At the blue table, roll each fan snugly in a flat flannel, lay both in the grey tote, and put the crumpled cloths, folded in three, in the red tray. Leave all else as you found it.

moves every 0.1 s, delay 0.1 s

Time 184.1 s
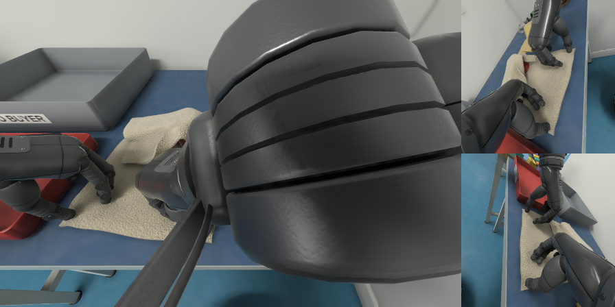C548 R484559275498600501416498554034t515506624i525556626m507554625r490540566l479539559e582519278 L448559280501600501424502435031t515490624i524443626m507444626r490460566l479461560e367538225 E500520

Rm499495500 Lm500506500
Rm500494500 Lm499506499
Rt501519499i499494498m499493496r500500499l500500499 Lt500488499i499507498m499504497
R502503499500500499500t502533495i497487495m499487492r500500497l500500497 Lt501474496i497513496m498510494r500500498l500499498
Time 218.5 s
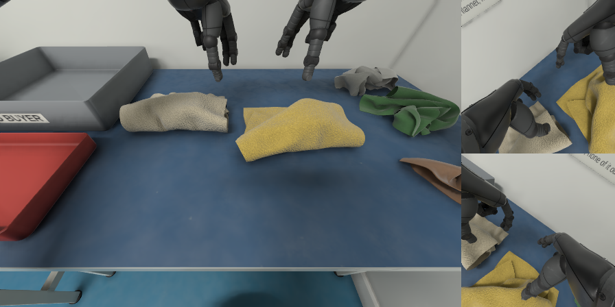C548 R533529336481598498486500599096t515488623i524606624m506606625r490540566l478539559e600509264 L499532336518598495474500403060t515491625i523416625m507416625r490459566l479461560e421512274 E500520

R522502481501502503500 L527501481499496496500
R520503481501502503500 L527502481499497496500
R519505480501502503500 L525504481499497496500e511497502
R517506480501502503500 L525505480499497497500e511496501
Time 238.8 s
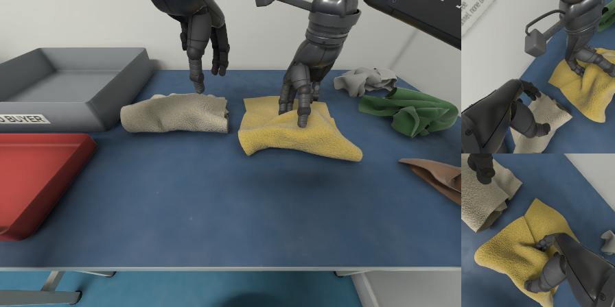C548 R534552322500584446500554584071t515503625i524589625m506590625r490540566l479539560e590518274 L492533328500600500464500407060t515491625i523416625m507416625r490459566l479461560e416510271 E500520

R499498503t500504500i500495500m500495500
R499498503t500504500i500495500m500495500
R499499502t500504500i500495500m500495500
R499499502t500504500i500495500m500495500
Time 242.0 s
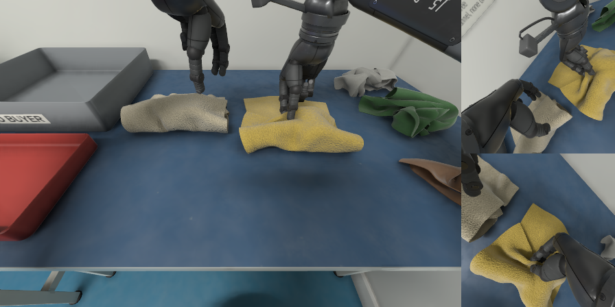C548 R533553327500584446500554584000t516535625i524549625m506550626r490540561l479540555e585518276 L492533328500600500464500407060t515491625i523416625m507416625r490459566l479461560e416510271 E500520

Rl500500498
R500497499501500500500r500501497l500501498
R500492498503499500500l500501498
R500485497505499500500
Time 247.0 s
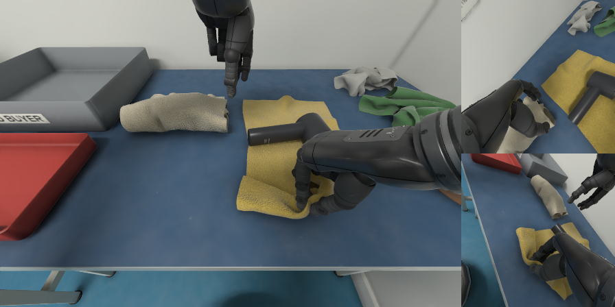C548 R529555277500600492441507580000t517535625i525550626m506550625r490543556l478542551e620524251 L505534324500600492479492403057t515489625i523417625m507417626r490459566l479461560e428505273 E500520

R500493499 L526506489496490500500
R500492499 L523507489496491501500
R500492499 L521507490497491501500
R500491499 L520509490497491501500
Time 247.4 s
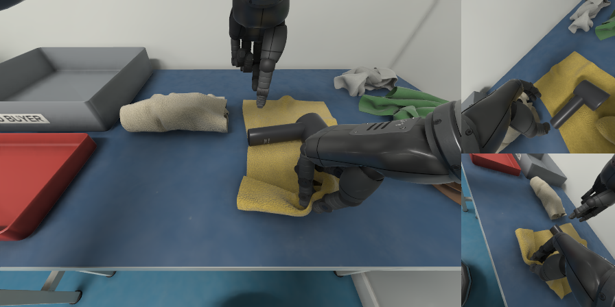C548 R530553277499600492440506580000t517535625i525550626m506550625r490543556l478542551e620523251 L515536320500599486492486401058t515490625i523417625m507416625r490460566l479461560e440503274 E500520

R500489499 L518512490498491501500
R500488499 L515516490498492501500
R500489500 L512517491499493501500e514503501
R500490500 L507518493499494501500e511502501
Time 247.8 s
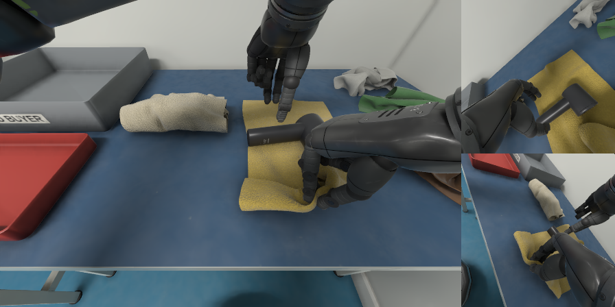C548 R530549278499600492441506580000t517535625i525550626m506550625r490543556l478542551e620522251 L522542316500599483503483401058t515490625i523417625m507416625r490460566l479461560e448504274 E500520

R500492500 L504516496500496501500e507504502
R499493499 L501516498500497501500
R499494500 L500517498500498500500
R499495500 L499517499500498500500
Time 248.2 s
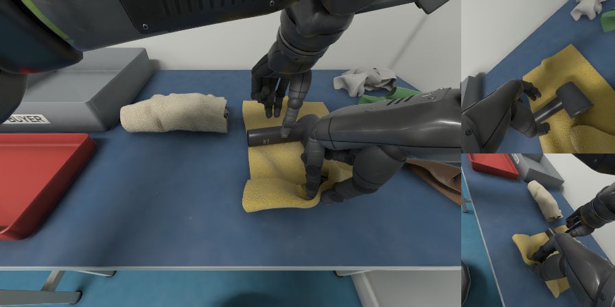C548 R530547278500600491440507580000t517535625i525550626m506550625r490543556l478542551e619521251 L524549315500598483509483402058t515490625i523417625m507416625r490460566l479461560e451505275 E500520

R500496500 L499516499
R500497499 L500513499500499500500
L499510499
R499498499 L499505498
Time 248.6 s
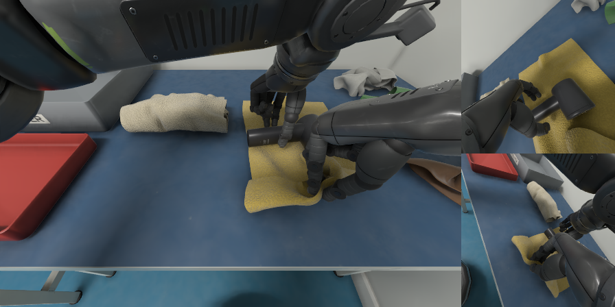C548 R531546278499600492440506580000t517535625i525550626m506550625r490543556l478542551e619521251 L524555315500598483511483402058t515490625i523417625m507416625r490460566l479461560e450508276 E500520

hold
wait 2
Lt500495500i500505500m500505500
hold
L499499500i500505500m500505500
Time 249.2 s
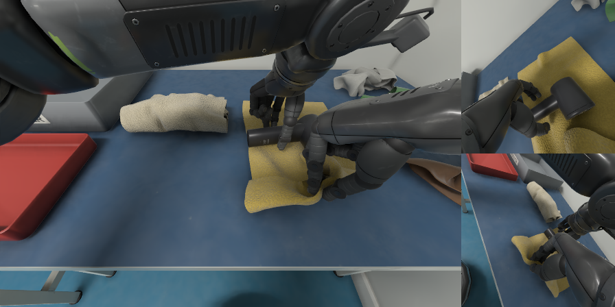C548 R530546279499600492440506580000t517535625i525550626m506550625r490543556l478542551e619521251 L524556315500598483511483402056t515489625i523417625m507417625r490460566l479461560e450509277 E500520

Lt500496500i500505500m500505500
Lt500496500i500505500m500505500
Lt500496500i500505500m500505500
Lt500496500i500505500m500505500
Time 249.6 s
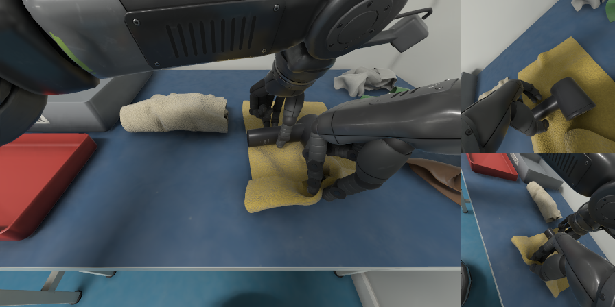C548 R530546279499600492440507580000t517535625i525550626m506550625r490543556l478542551e619521251 L524556315500598483511483402044t515483625i523424625m507424625r490460566l479461560e450509277 E500520

Lt500496500i500505500m500505500
Lt500495500i500505500m500505500
Lt500499500i500505500m500505500
Lt500501500i500505500m500505500
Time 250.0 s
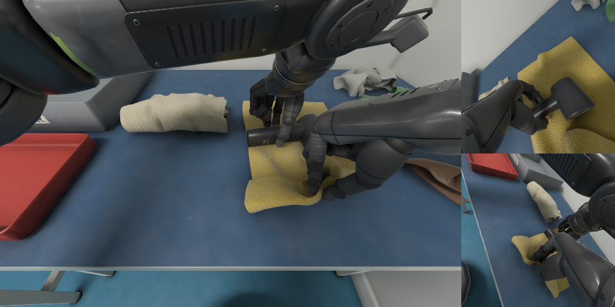C548 R530546279499600492440507580000t517535625i525550626m506550625r490543556l478542551e619521251 L524556315500598483511483402033t515479625i523431625m507431625r490460566l479461560e450509277 E500520

Li500505500m500505500
Li500505500m500505500
Li500505500m500505500
Li500506500m500505500
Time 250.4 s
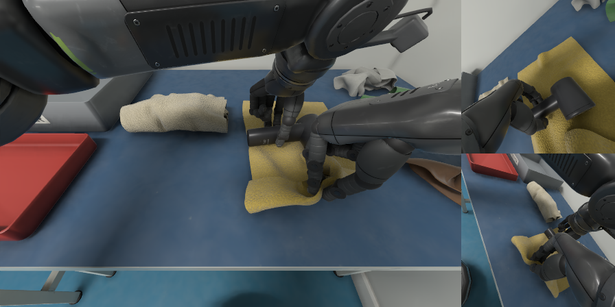C548 R530546279499600491440507580000t517535625i525550626m506550625r490543556l478542551e619521251 L524556315500598483511483402029t515480625i523437626m507436625r490460566l479461560e450509277 E500520

Lt500490499i500503499m500503499l500500499
Lt502476494i499508497m499507496r500500498l500500497
Lt503464488i498513494m499512493r500500497l501500497
Lt504463487i497517493m499516492
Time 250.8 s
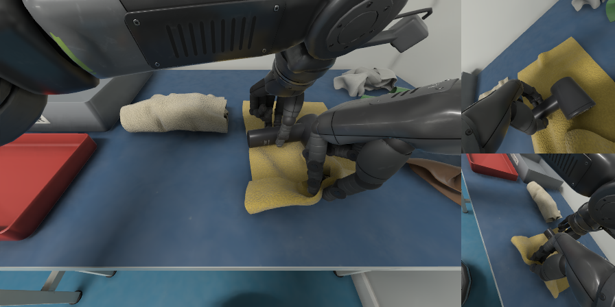C548 R530546279499600491441507580000t517535625i525550626m506550625r490543556l478542551e619521251 L524556315500598483511483402025t515479625i524439626m507439626r490460565l478461559e450509277 E500520

Lt503464487i497519492m499518491r500500497l501499497
L499497499
L499495499r500500497
L500492498r499500497l500500498
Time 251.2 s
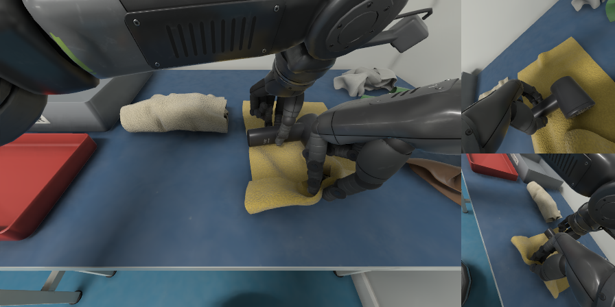C548 R530546279499600491441507580000t517535625i525550626m506550625r490543556l478542551e619521251 L524556315500598483511483402023t515477624i525439625m507438625r491460561l479460555e450509277 E500520

L500490497500501499500
L501491496500502499500t505464487r500499497l500500498
L502494496500502499500
L505496494500503499500r500499498l500499498
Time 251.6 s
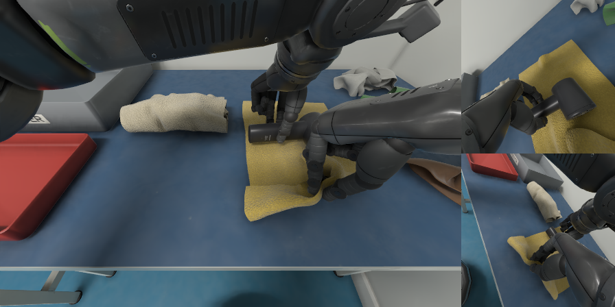C548 R530546278499600491441507580000t517535625i525550626m506550625r490543556l478542551e619521251 L525553315500598483510483402023t515477624i525439625m507438625r490459558l479460553e450508276 E500520

L509497490500504499500
L511497488500505499500
L512498487500505499500r500499499l500499499e506498498
Re500499499 L509498489500504499500
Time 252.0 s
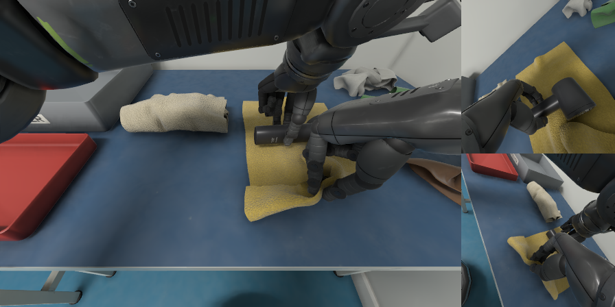C548 R530546278500600491441507580000t517535625i525550626m506550625r490543556l478542551e619521251 L528553312500598482505482402023t515477624i525439625m507439625r490459557l478459551e452508276 E500520

L506499492
L503501494500501499500
L502504496
L500506498
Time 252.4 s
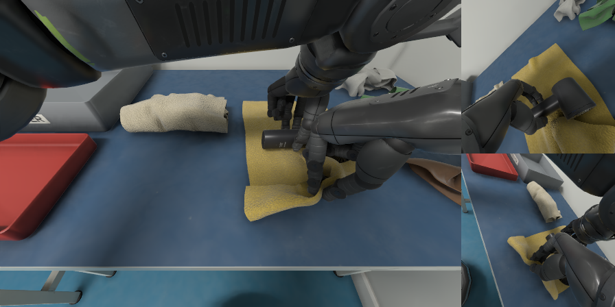C548 R530546279500600491441507580000t517535625i525550626m506550625r490543556l478542551e619520251 L531553309500598482501482402023t515477624i525439625m507439625r490458556l478458551e453507275 E500520

L499505499
L499503499
hold
hold
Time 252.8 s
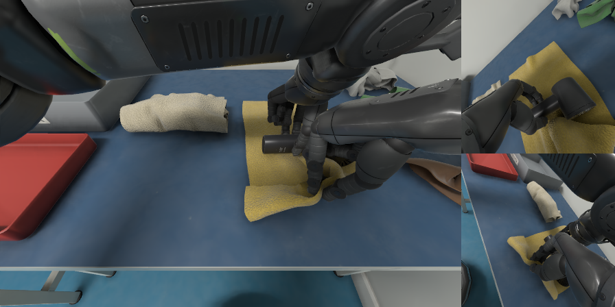C548 R530546279500600491441507580000t517535625i525550626m506550625r490543556l478542551e619520250 L531556308500598482501482402023t515477624i525439625m507439625r490458556l478458551e453508276 E500520

Lt504462486i495520493m498519492r499499500
hold
hold
Lt504461485i497521492m500520491
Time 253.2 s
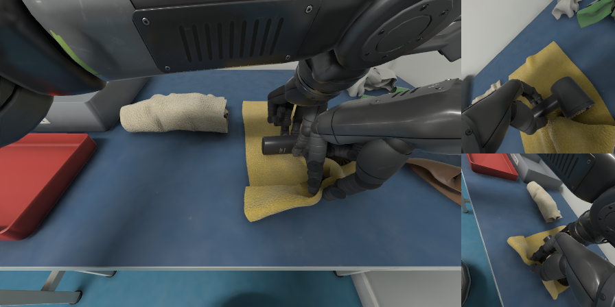C548 R530546279499600491441507580000t517535625i525550626m506550625r490543556l478542551e619520250 L531556308500598482501482402023t515477625i523439626m505439626r490457556l478458551e453508276 E500520

L499499499t504461486m500519491
Lt502471491i499512495m499511494r500501502l500501501
L499499499501500500500t501491498i500495499m497497498r500501504l501502505
L499499499t500506500i501485499m500484499r501503507l500501506
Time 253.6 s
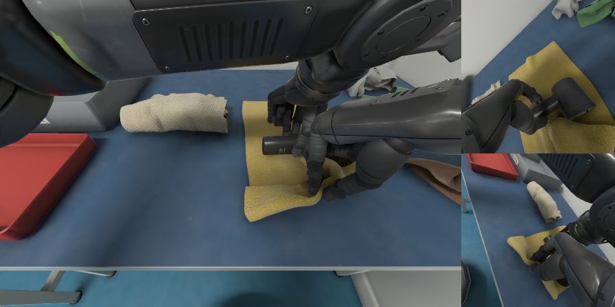C548 R530546279499600491441507580000t517535625i525550626m506550625r490543556l478542551e619520250 L531556308501598482501482402023t515477625i524439626m508439626r490457556l478458551e453508276 E500520

Lt500509500i501483500m500483500r500502508l501502507
Lt500511500i500485500m499485500r500501505
Lt500505500i499494500m499495500r500500502
Li499500500m499500500r500500501
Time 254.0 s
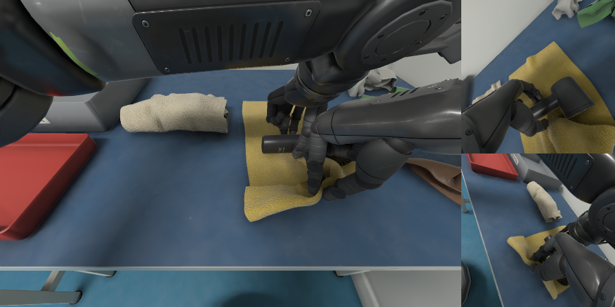C548 R530546279499600491441507580000t517535625i525550626m506550625r490543556l478542551e619520250 L531556308500599483501483401048t515484624i525422626m507421625r490460565l479461559e453508276 E500520

hold
hold
L499495499m500501500
L499492499500501500500
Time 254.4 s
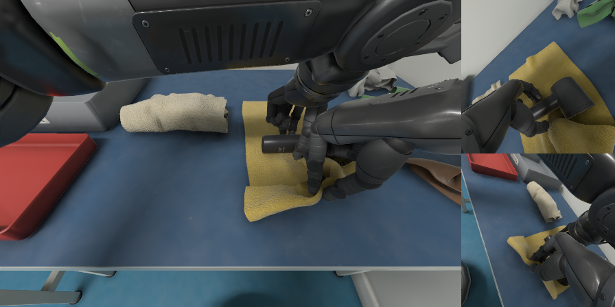C548 R530546279499600491441507580000t517535625i525550626m506550625r490543556l478542551e619520250 L531556308500599483501483401049t515485624i524422626m506421625r490460566l479461559e453508276 E500520

L499487499
L498484499
L498481499
L498482500499501500500
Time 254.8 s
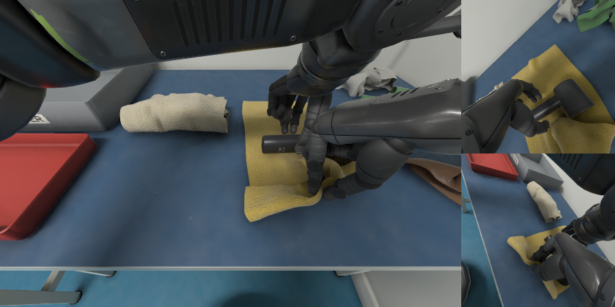C548 R530546279499600491441507580000t517535625i525550626m506550625r490543556l478542551e619520250 L531551308500599483500483401049t515485624i524422626m506422625r490460566l479461559e453507275 E500520

L498482500499502500500
L496482501500502500500
L492480503502503500500
L486480506503505499500
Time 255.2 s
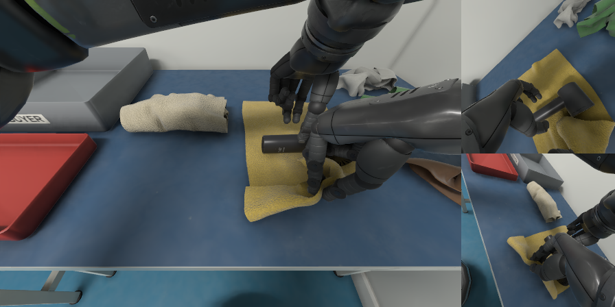C548 R530546279499600491441507580000t517535625i525550626m506550625r490543556l478542551e619520250 L530545309500598483498483402049t515485624i524422626m506422625r490460566l479461559e453505274 E500520

L480479510504507499500e480495498
L475480513505508499500e474496498
L471482515505509499500e472498499
L470484515505509499500
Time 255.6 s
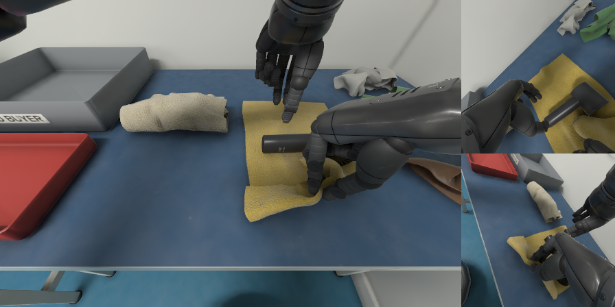C548 R530546278499600491441507580000t517535625i525550626m506550625r490543556l478542551e619520250 L523537313499599488489488401049t515485624i524422626m506422625r490460566l479461559e446502273 E500520

L470488515505509499500
L470492515504508499500
L470495515503507499500
L469496516503507499500
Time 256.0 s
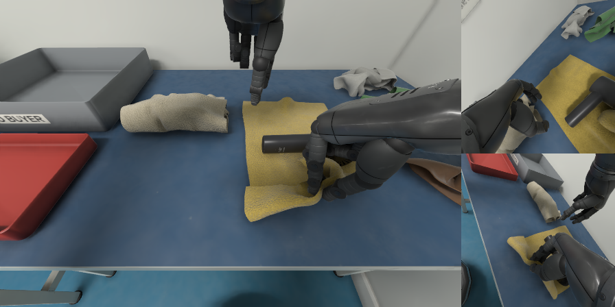C548 R531546279499600491441507580000t517535625i525550626m506550625r490543556l478542551e619520250 L511534320499600494477494403049t515485624i524422626m506422625r490460566l479461559e434504273 E500520

L469497515503507499500
L468497516503506500500e474508497
L467498516502506500500
L466498516502506500500
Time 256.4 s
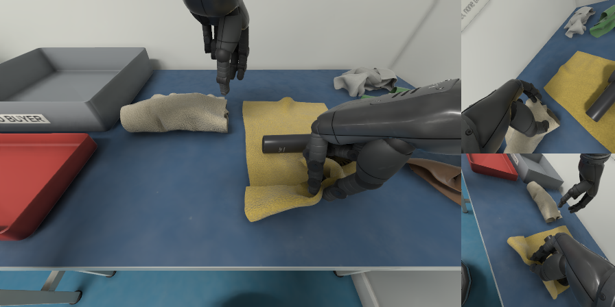C548 R531546279499600491441507580000t517535625i525550626m506550625r490543556l478542551e620520250 L500533326500600498469498405049t515485624i524422626m506422625r490460566l479461559e424507273 E500520

L471499514502505500500
L477498511502503500500
L488498506501502500500
hold
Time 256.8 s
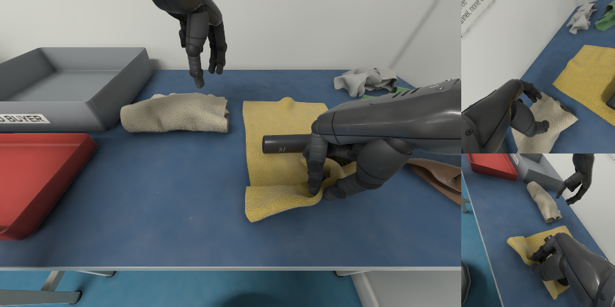C548 R531546279500600491441507580000t517535625i525550626m506550625r490543556l478542551e620520250 L490533332500600500463500407049t515485624i524422626m506422625r490460566l479461559e416510272 E500520

L499499499
hold
hold
R500495501499501500500
R501490503498502499500
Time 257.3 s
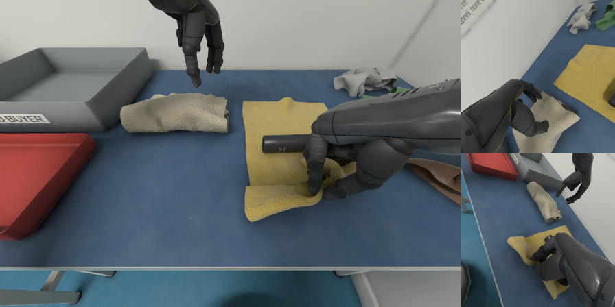C548 R531546279500600491441507580000t517535625i525550626m506550625r490543556l478542551e620520250 L489533332500600500462500407049t515485624i524422626m506422625r490460566l479461559e415511272 E500520

R502485506497504499500
R502482508496505499500
R502482511496506499500
R502482512495506499500
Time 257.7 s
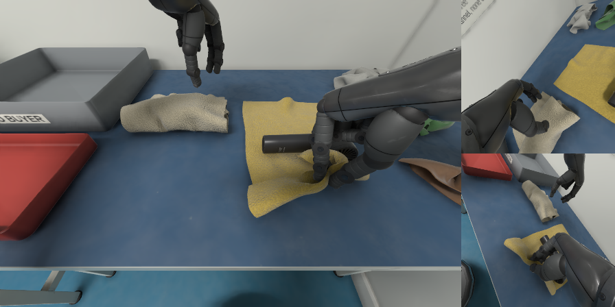C548 R532541281500599487445511583000t517535625i525550626m506550625r490543556l478542551e618518251 L489533332500600500462500407049t515485624i524422626m506422625r490460566l479461559e415511272 E500520

R502485513495506499500
R502486514495506498500
R502487516495507498500
R502487517494507498500e488490507
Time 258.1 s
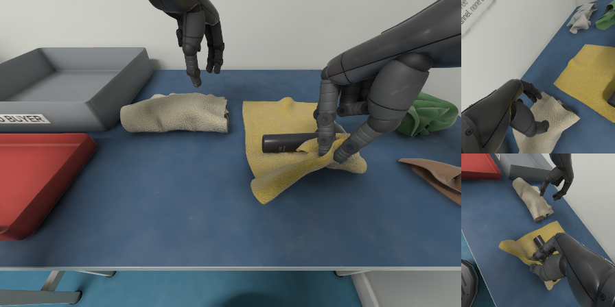C548 R533535287500598480452518586000t517535625i525550625m506550625r490543556l478542551e614515254 L489533332500600500462500407049t515485624i524422626m506422625r490460566l479461559e415511271 E500520

R502488519494508498500
R502489519494508498500
R502491520494508498500
R502493520494507498500
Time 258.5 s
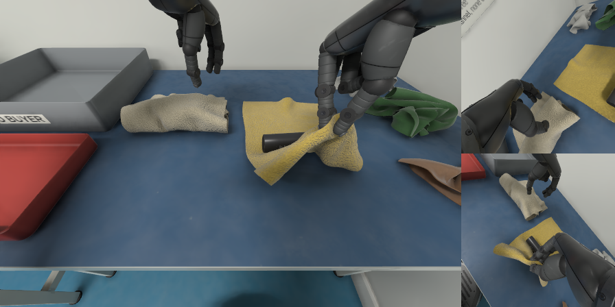C548 R534531294500596472462526589000t517535625i525549625m506550625r490543556l478542551e609512257 L489533332500600500462500407049t515485624i524422626m506422625r490460566l479461559e416511271 E500520

R502496521494507497500
R502499520494507497500
R501501521494507497500
R501503521494506497500
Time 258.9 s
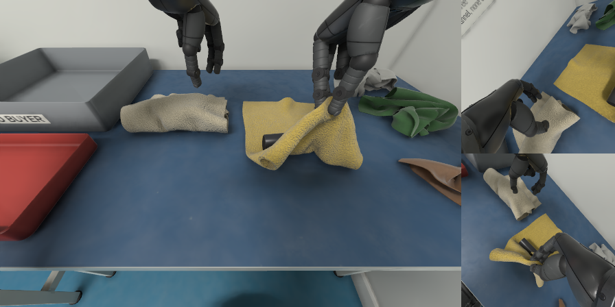C548 R535530302500593463471535589000t516535625i524549625m506550625r490543556l478542551e604510261 L489533332500600500462500407049t515485624i524422626m506422625r490460566l479461559e416511271 E500520

R501505522493506497500
R501507521493506497500
R501508520494506497500
R500508519495505497500e483501511
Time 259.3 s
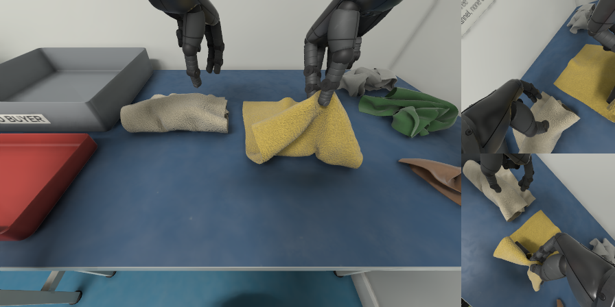C548 R535532310500589455480544587000t516535625i524549625m506549625r490543556l478542551e598510265 L489533332500600500462500407049t515485624i524422626m506422625r490460566l479461559e416511271 E500520

R500508517496504497500e484501510
R500509515496504498500e486502509
R500510513496503498500
R500511513497503498500
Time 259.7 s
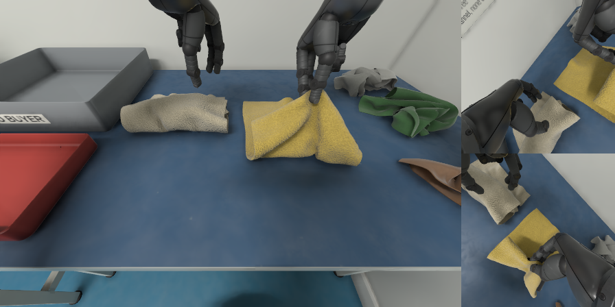C548 R535536317500586449486550585000t516535625i524549625m506549625r490543556l478542551e592510269 L489533332500600500462500407049t515485624i524422626m506422625r490460566l479461559e416511271 E500520

R500512512497502498500
R500514511498502499500
R500515510498502499500
R500514509498502499500
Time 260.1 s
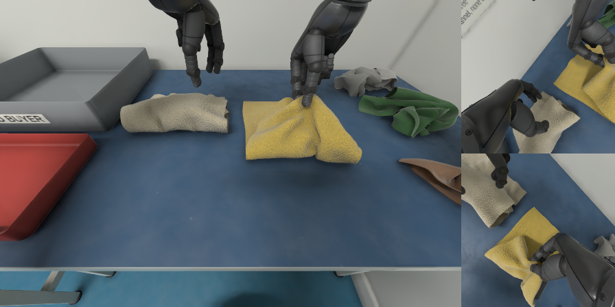C548 R535541321500584446490554584000t516535625i524549625m506549625r490543556l478542551e589512272 L489533332500600500462500407049t515485624i524422626m506422625r490460566l479461559e416511271 E500520

R500513506499502498500
R500513503499502498500
R500512501
R500511501500502499500
